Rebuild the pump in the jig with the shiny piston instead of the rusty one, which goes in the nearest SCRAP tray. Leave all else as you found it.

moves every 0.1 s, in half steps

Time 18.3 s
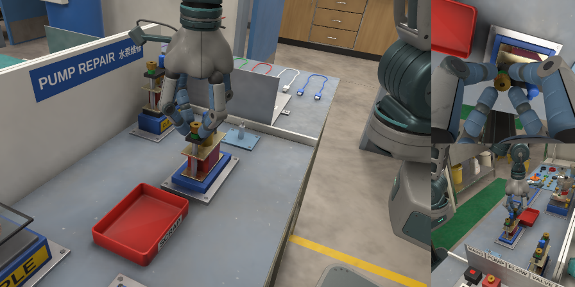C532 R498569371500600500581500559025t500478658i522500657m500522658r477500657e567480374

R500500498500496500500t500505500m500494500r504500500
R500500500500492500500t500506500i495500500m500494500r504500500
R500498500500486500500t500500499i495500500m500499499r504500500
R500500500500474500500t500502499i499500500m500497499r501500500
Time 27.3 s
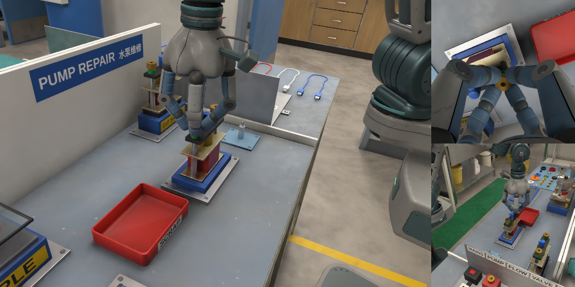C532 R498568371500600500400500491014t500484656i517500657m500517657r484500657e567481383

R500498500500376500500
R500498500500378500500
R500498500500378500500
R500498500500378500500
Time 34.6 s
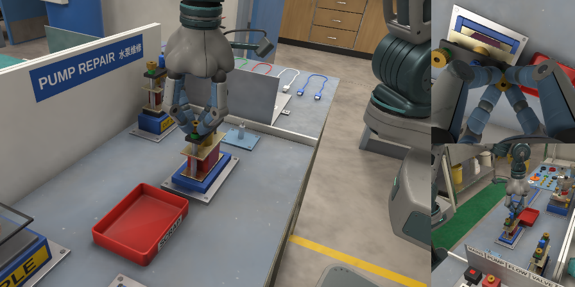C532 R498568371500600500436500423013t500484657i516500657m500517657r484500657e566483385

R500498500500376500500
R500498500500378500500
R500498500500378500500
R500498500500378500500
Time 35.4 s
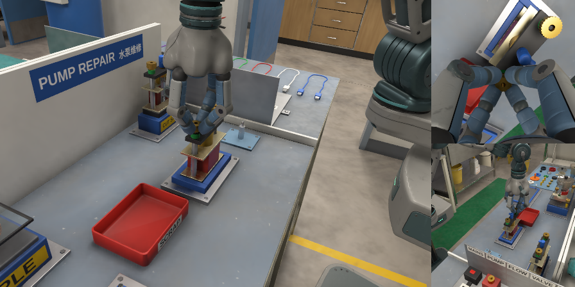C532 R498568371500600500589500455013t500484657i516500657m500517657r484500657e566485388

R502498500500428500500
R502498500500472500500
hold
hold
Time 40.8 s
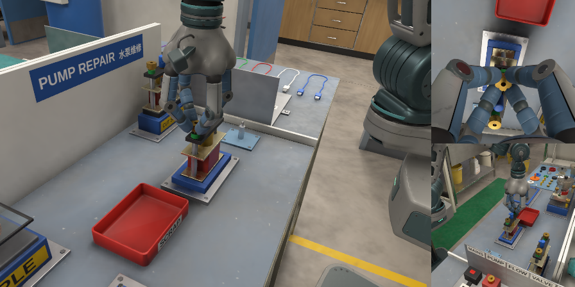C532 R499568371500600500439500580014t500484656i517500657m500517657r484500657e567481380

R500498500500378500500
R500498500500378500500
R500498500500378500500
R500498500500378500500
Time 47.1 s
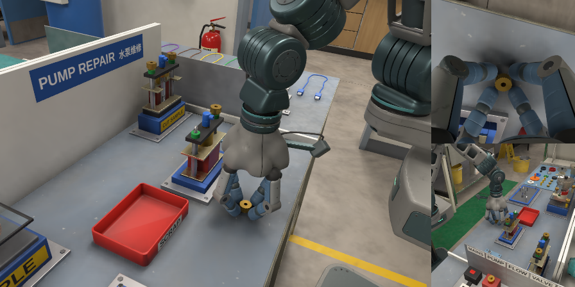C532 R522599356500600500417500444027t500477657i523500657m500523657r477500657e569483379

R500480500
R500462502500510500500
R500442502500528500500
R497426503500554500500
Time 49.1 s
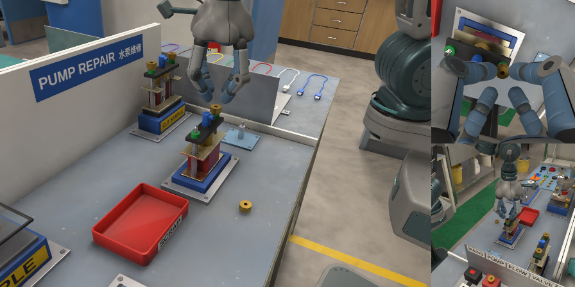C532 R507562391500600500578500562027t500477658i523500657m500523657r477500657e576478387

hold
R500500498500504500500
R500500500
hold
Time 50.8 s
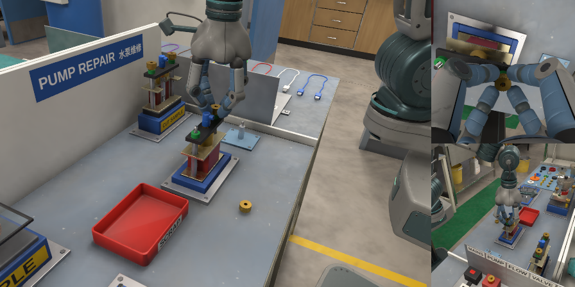C532 R507569390500600500580500559020t500481658i519500657m500520657r480500657e574478387

R500500500500494500500t500505500i495500500m500496500r504500500
R500498500500486500500t500501500i495500500m500496501r504500501
R502500500500472500500t500502499i499500499m500499500r501500500
R502500500500436500500t500511494i485500491m500486492r514500492
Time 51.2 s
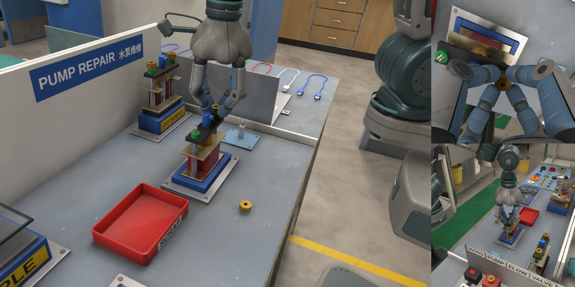C532 R507569390500600500569500572017t500482658i518500658m500518658r482500658e575478387

R500500500500400500500t500520488i472500481m500473482r527500482
R500498500500382500500t500525484i464500474m500466475r534500475
R500498500500378500500i465500475m500467476
R500498500500378500500
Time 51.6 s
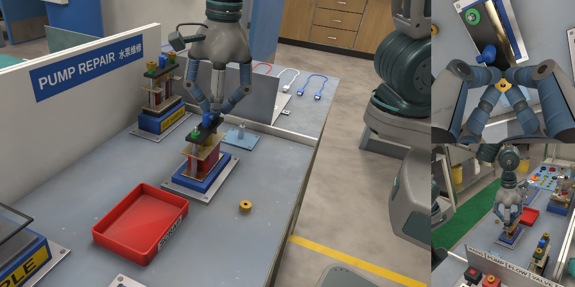C532 R507569390500600501492499600013t500484656i516500656m500516656r484500656e575479390

R502496500498378500500
R500496502498376500500t500523486
R500496502500376500500
R500496500500378500500
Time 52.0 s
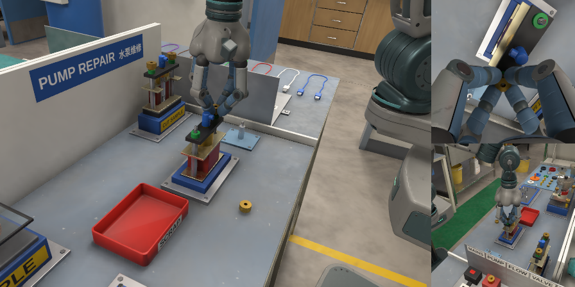C532 R507569390500600500417500555013t500484656i516500656m500516656r484500656e575479393

R502498500500378500500
R500498500500378500500
R500496500500378500500
R500496500500378500500
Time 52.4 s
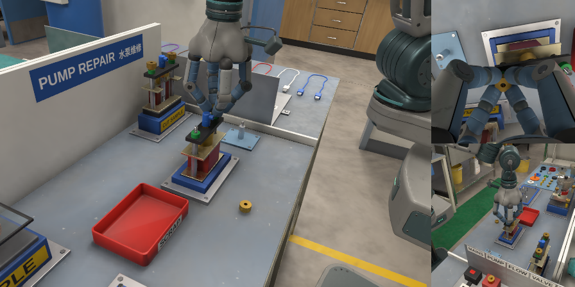C532 R507569390500600500405500470013t500484656i516500656m500516656r484500656e575480395

R500498500500376500500
R500498500500376500500
R500496500500378500500
R500496500500378500500
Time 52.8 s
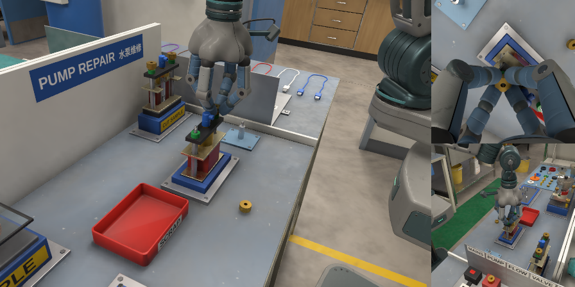C532 R507569390500600500465500407013t500484656i516500656m500516656r484500656e575481397

R500498500500378500500
R500498500500376500500
R500496500500376500500
R500496500500378500500
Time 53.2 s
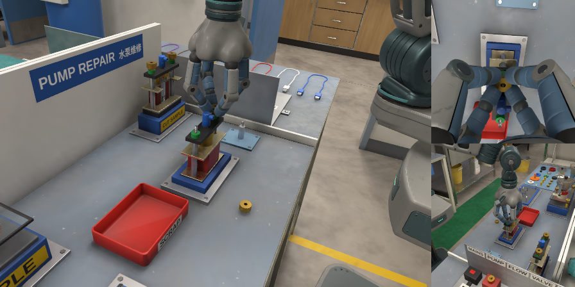C532 R507569390500600500551500414013t500484656i516500656m500516656r484500656e575482398

R500498500500378502500
R500498500500378502500
R500496500500386500500
R500496500500426500500
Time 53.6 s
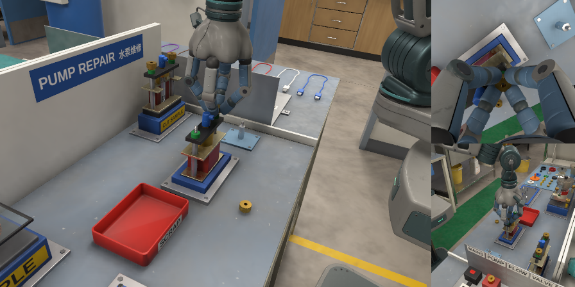C532 R507569390500600500598500480013t500484656i516500656m500516656r484500656e575483399

hold
Rt500521488i469499479m501470479r530499479
R500498500500500500500t500516492i475499485m501476485r524499486
Ri475499485m501476485r524499486
Ri475499485m501476485r524499485
Ri475499485m501476485r524499485
hold
R500496500
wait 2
R500496498500502500500t500509496i487499493m500487493r513499493
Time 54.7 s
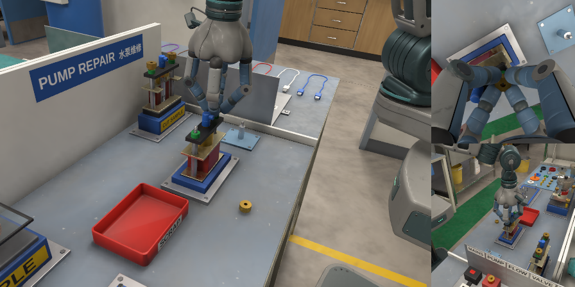C532 R507569390500600500599500486013t500484657i516500657m500516656r483500656e576483399

R500494498500506500500t500500499i500500499m500501500r501500500
R500488500500514500500t500498500i502500500m500502500r498500500
R502482500500528500500t500496500i504500500m500504500r496500500
R502486500500564500500t500496500r496500500
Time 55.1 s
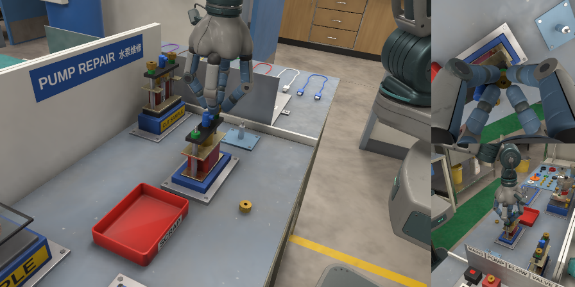C532 R507567390500600500597500475019t500481657i519500657m500519657r481500657e576482399

R500496500500600500500t500496500i503500500r497500500e500502502
R500500500500618500500i503500500m500502500r498500500
R501500502500620500500t500498500r498500500
R500500500500620500500
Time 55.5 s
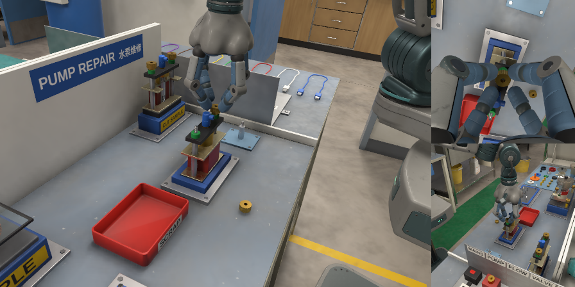C532 R507566390499600500550500413026t500477657i522500657m500522657r478500657e576482399

R500502500500620500500m500501500
R500500500500620500500m500501501
R500498500500620500500
R500500498500620500500
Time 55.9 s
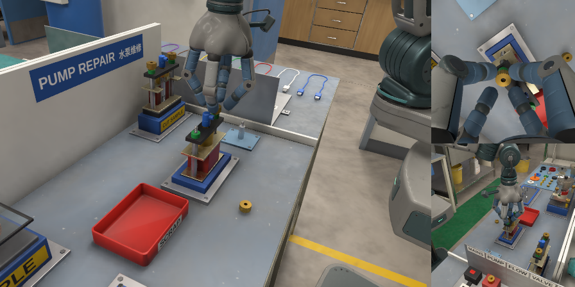C532 R507566390499600500465500406028t500477657i523500657m500523657r477500657e576481397

R500500500500620500500
R500500500498620500500
R500500500498620500500
R500500500500620500500
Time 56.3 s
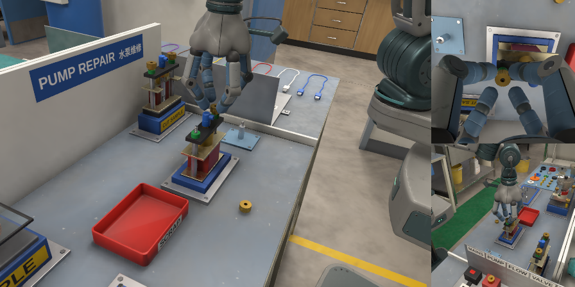C532 R507566390500600500405500467028t500477657i523500657m500523658r477500657e576480396

R500500500500620500500
R500498500500620500500
R500500500500622500500
R500500500500622500500
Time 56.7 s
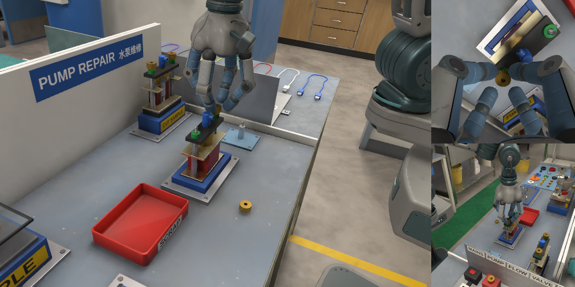C532 R507566390500600500415500553028t500477657i523500657m500523658r477500657e576479393

R500500500500620500500
R502500500500620500500e500498494
R500500500500620500500
R500500500500620500500
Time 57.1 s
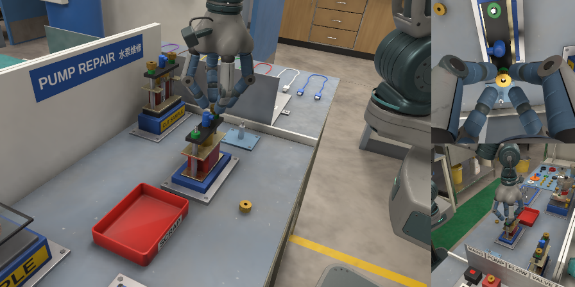C532 R507566390500600500487500599028t500477657i523500657m500523658r477500657e576479391

R500500500500620500500
R500502500500620500500
R502504500500614500500
R500510500500582500500
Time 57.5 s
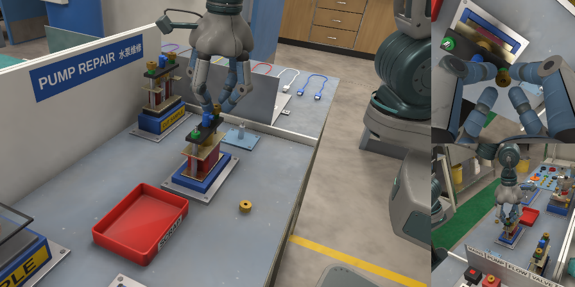C532 R507567390500600500567500574028t500477657i523500657m500523658r477500657e575478388

R500512500500546500500
R500508500500520500500
hold
hold
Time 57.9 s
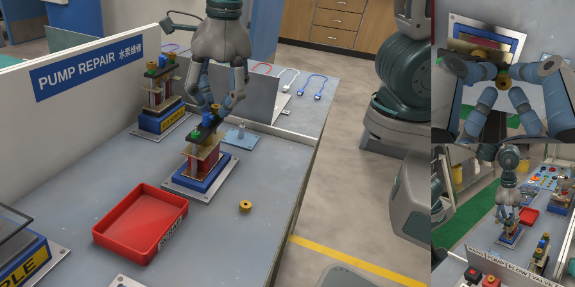C532 R507568390500600500581500558028t500477657i523500657m500523658r477500657e575478387

hold
R500502502500498500500t500504501i496500501m500495500r504500501
R500502502500496500500
R500500500500496500500t500505500i495500500m500494500r505500500
R500498500500494500500t500506500i494500500m500494500r506500500
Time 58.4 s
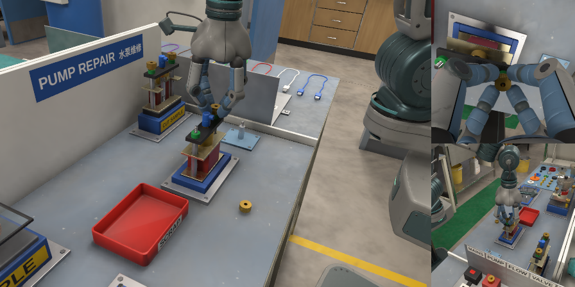C532 R507569390500600500580500560019t500481658i519500658m500519658r480500658e575478387

R500500500500486500500t500506500i494500500m500499500r506500500
R500500500500472500500t500503498i495500498m500495497r505500498
R500500500500436500500t500508494i487500492m500485492r514500492
R502500500500400500500t500514491i478500486m500476486r522500486
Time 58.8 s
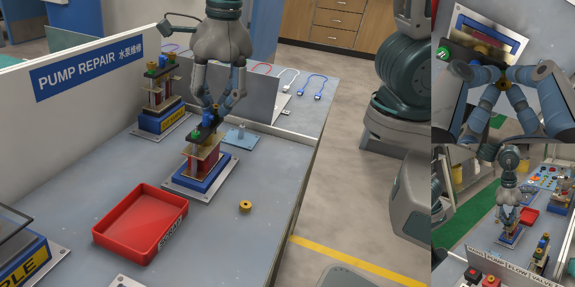C532 R507569390500600500563500578016t500483657i517500658m500518658r483500658e574478388

R500498500500382500500t500515491i476500485m500474485r524500485
R500498500500378500500t500515492m500476486r523500486
R500498500500378500500
R500498500500378500500
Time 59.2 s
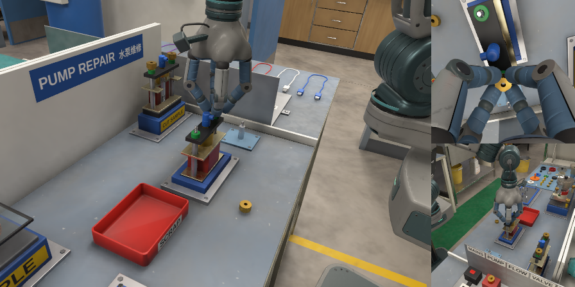C532 R507569390500600500481500598014t500484656i516500657m500517657r484500657e575479390

R500498500498376500500t500514493
R500498502498376500500
R500498500500378500500
R500498500500378500500
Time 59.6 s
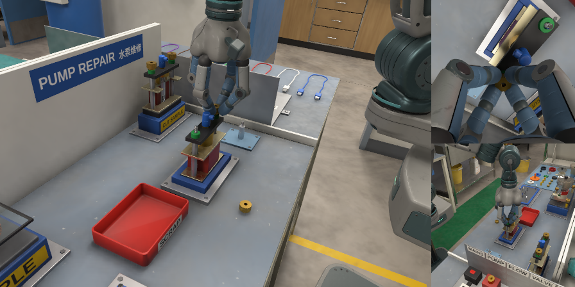C532 R507569390500600500411500546014t500484657i516500657m500517657r484500657e575479393

R500498500500378500500
R500498500498376500500
R500498500498376500500
R500498500500378500500
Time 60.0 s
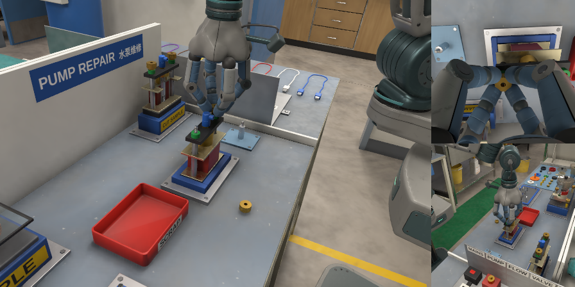C532 R507569390500600500409500458014t500484657i516500657m500517657r484500657e575480395

R500498500500378500500
R500498500500378500500
R500498500500378500500
R500498500500378500500
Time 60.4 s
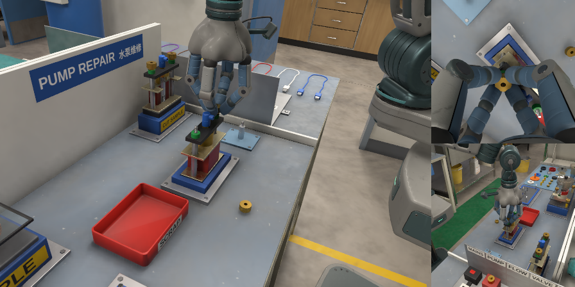C532 R507569390500600500475500403014t500484657i516500657m500517657r484500657e575481397

R500498500500376500500
R500498500500376500500
R500498500500378500500
R500498500500378500500
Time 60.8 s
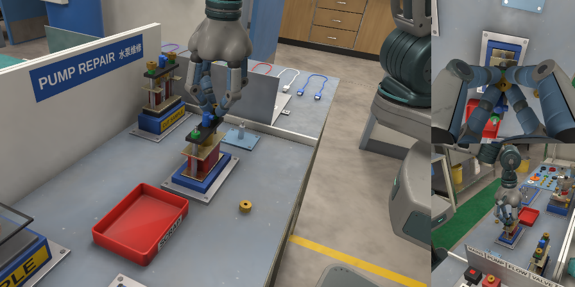C532 R507569390500600500561500420014t500484657i517500657m500517657r484500657e575482398

R500498500500378500500
R500498500500386500500
R500498500500426500500
hold
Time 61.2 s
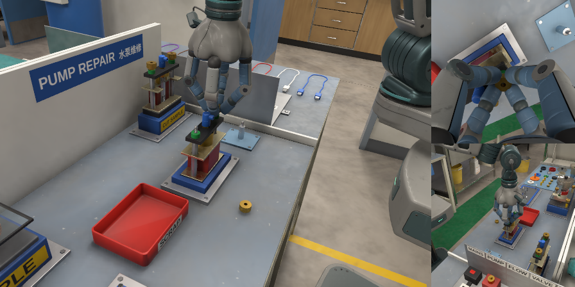C532 R507569390500600500599500484014t500484657i516500657m500517657r484500657e575483399

hold
R500498500500500502500
hold
hold
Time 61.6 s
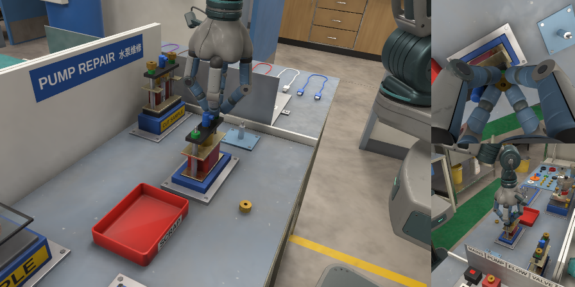C532 R507569390500600500599500486014t500484657i516500657m500517657r484500657e576482399

R500498500500502500500t500510495i482501490m500482490r518501490
R500496500500506500500t500504498i494500497m500494497r506500497
R500490500500514500500t500499500i501500500m500501500r499500500
R500484500500528500500t500497500i503500500m500503500r497500500e503504505
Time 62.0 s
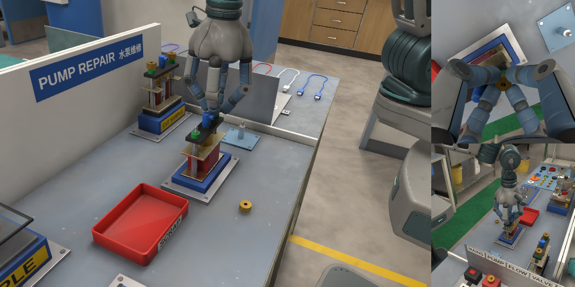C532 R507568390500600500598500481017t500483657i518500658m500518658r482500658e576482399

R502484500500564500500t500495500i504500500m500504500r496500500
R502494500500600500500t500496500
R500500500500618500500i503500500m500503500r496500500
R500502500500620500500t500499501i502500500
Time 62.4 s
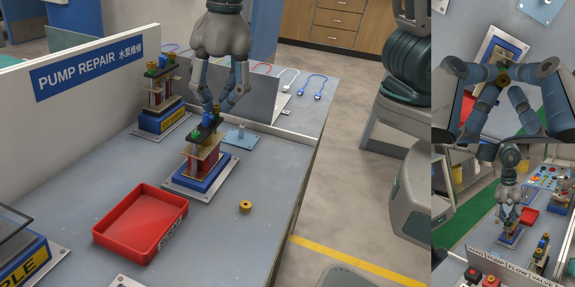C532 R507566390500600500568500426025t500478657i522500658m500522658r478500658e576482399

R500500500500620500500t500499501
R500500500500620500500t500499500i501500500
R500500500500620500500
R500500500500620500500
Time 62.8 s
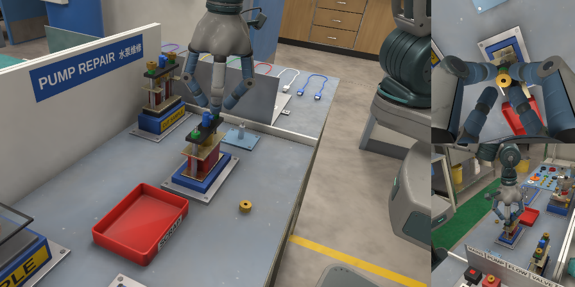C532 R507566390499600500486500401027t500477657i523500658m500523658r477500657e576481398

R500500500500620500500
R500500500500620500500
R502500500500620500500
R500498500500620500500
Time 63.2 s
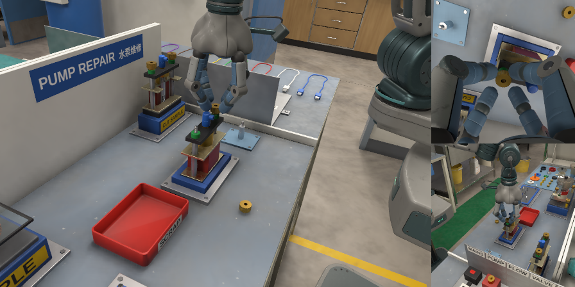C532 R507566390500600500415500447027t500477657i523500658m500523658r477500658e576480396

R500500500500620500500
R500500500500620500500
R500500500500622500500
R500500500500622500500
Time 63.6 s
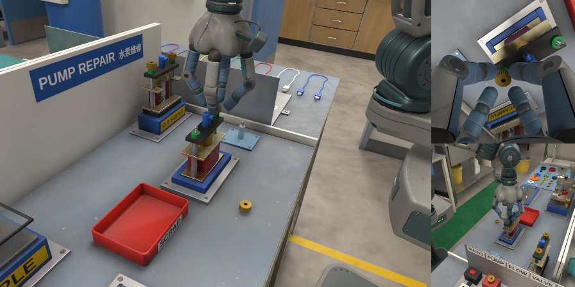C532 R507566390500600500405500533027t500477657i523500658m500523658r477500658e576479394

R500500500500620500500
R500498500500620502500
R500500500500620502500e501498494
R500500500500620500500
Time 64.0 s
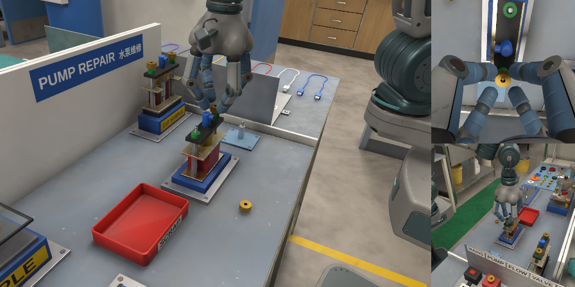C532 R507566390500600500465500594027t500477657i523500658m500523658r477500658e576479391

R500500502500620500500
R500500500500620500500
R502502499500620500500
R502504500500614500500
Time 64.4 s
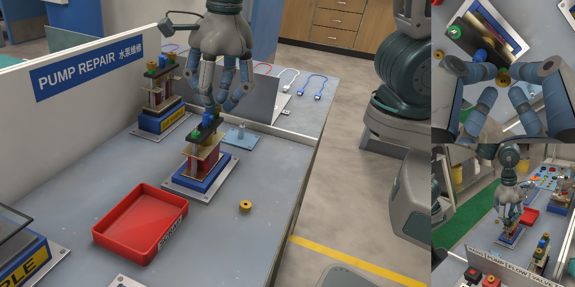C532 R507567390500600500550500587027t500477657i523500658m500523658r477500658e575478388

R500508500500582500500
R500512500500546500500
R500508500500520500500
hold
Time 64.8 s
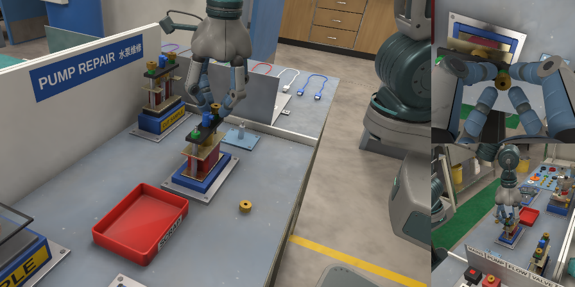C532 R507568390500600500581500558027t500477657i523500658m500523658r477500658e575478387

R500500500
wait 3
R500500500500498500500t500504500i495500500m500495500r505500500
hold
R500500500500496500500t500504500i495500500m500495500r505500500
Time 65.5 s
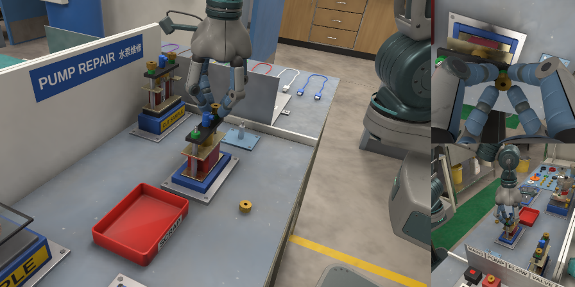C532 R507568390500600500581500559021t500480657i520500658m500520658r480500658e575478387

R500500500500492500500t500504500i495500500m500494500r505500500
R500500500500486500500t500504501i495500500m500499500r505500500
R500500500500474500500t500502499i495500498m500495498r505500498
R500500500500438500500t500507495i486500492m500485492r514500492
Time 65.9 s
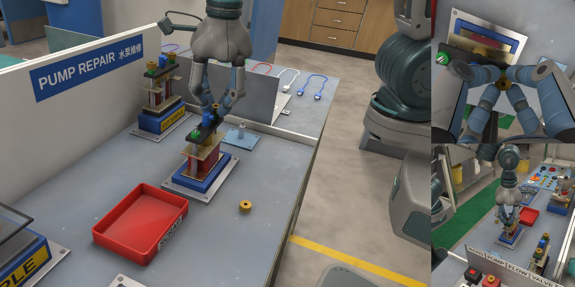C532 R507568390500600500574500568017t500482658i518500659m500518658r482500659e575478387

R500500500500400500500t500513491i478500486m500477486r522500486
R500500500500380500500t500514492i476500485m500475485r523500486
R500498500500376500500i477500486m500477486
R500498500500378500500
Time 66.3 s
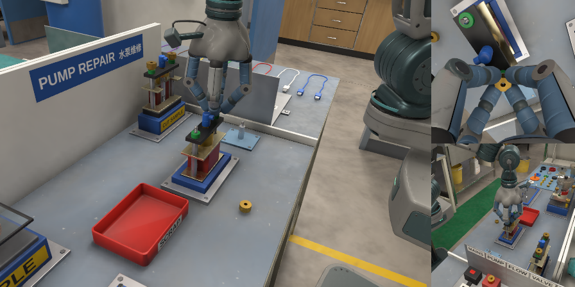C532 R507569390500600500502500600014t500483656i516500657m500516657r483500657e575479390

R500498500500378500500
R500498500500378500500
R500498500498376500500
R500498500498376500500
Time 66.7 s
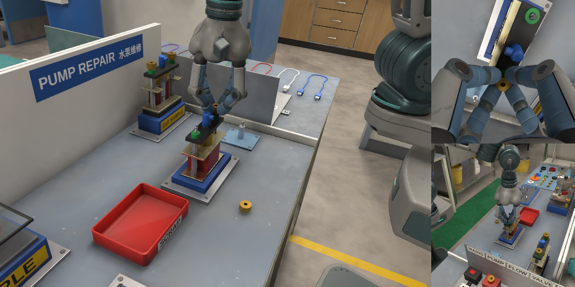C532 R507569390500600500423500564014t500483656i516500657m500516657r483500657e575479392

R500498500500378500500
R500498500500378500500
R500498500500378500500
R500498500500378500500
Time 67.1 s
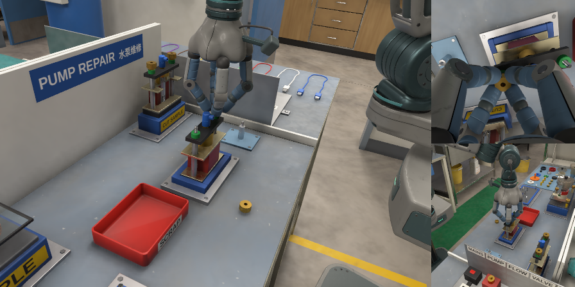C532 R507569390500600500402500480014t500483656i516500657m500516657r484500657e575480395

R500498500500378500500
R500498500500376498500
R500498500500376500500
R500498500500378500500
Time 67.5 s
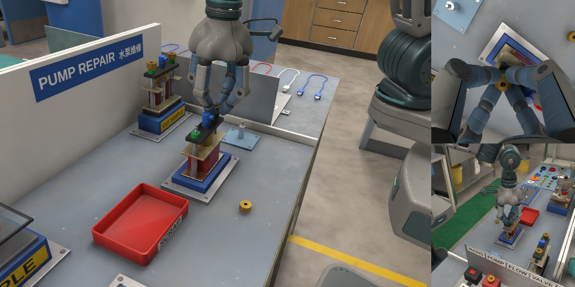C532 R507569390500600500455500411014t500483656i516500657m500516657r484500657e575481397

R500498500500378500500
R500498500500378500500
R500498500500378500500
R500498500500376500500
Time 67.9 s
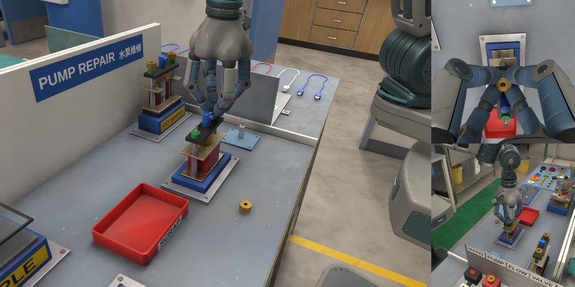C532 R507568390500600500541500409014t500483656i516500657m500516657r484500657e575482398

R500498500500376500500
R500498500500378500500
R500498500500386500500
R500498500500426500500
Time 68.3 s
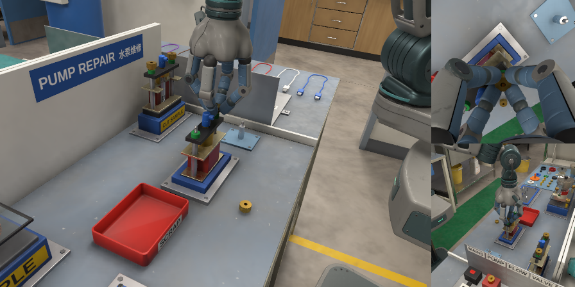C532 R507568390500600500596500474014t500483656i516500657m500516657r484500657e575483399

hold
hold
hold
R500498500500502502500t500506497i488500494m500488494r512500494
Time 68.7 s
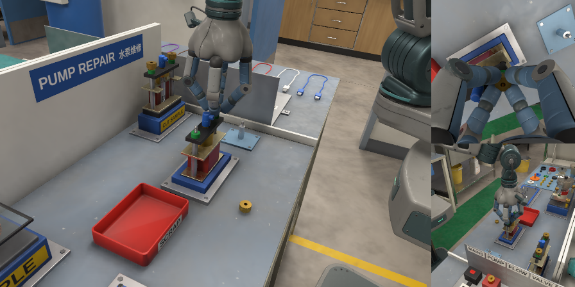C532 R507568390500600500599500485014t500483656i516500657m500516657r483500657e575483399

R500496500500506500500t500500499i501500500m500501500r501500500
R500490500500514500500t500498500i502500500m500502500r498500500
R500486500500528500500t500496500i504500500m500504500r496500500
R502488500500564500500e503500503
